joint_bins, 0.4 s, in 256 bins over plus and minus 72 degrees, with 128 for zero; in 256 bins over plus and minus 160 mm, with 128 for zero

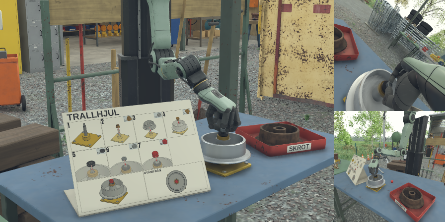R joints 0 7 95 26 -72 -42, 594 100 128, 2 3 -100, 76 65 3, 5, tips 22 39 128, 24 71 130, 8 53 77, -14 50 68. Torso joints 827. Base. Camera 2029 -529 614, -93 27 -25, 28 96 0

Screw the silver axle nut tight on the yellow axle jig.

116 120 137 92 141 187 0 128 128 128 128 128 128 128 129 127 128 130 128 128 128 128 128
